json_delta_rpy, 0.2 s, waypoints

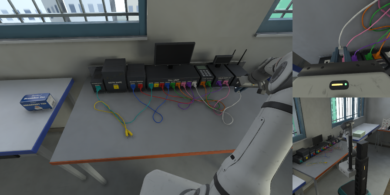R 717 -200 80, 32 10 -94, -27 96 1, 15. Base. Head 17 46. Camera 0 174 603, 66 21 -72, 30 -95 0

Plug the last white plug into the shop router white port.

{"arm": {"position": {"x": 27.9, "y": -53.0, "z": -9.1}, "rotation": {"roll": -0.4, "pitch": -0.4, "yaw": 3.6}, "grip": 0.00}, "base": {"forward": 0.1, "left": 0.0, "turn_left": 0.0}}
